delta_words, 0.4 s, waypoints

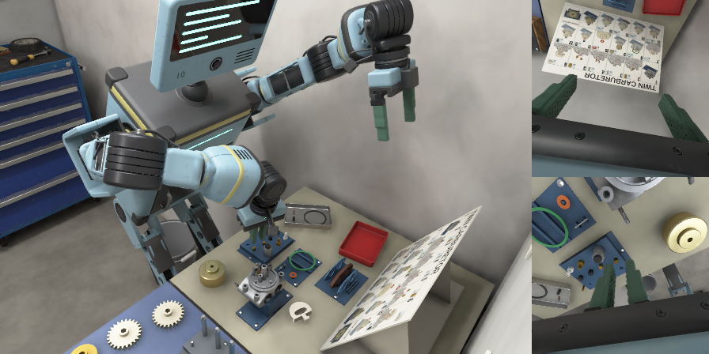R 0 711 748, -9 98 16, -88 0 -48, 15. L 283 359 719, 24 95 -22, 67 0 74, 110. Base. Camera 833, 2 57 82, 100 -3 0

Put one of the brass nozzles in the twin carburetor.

R left 6 down 54 away 100 tipnear 10 cw 20 tipright 4 L right 0 B500500500
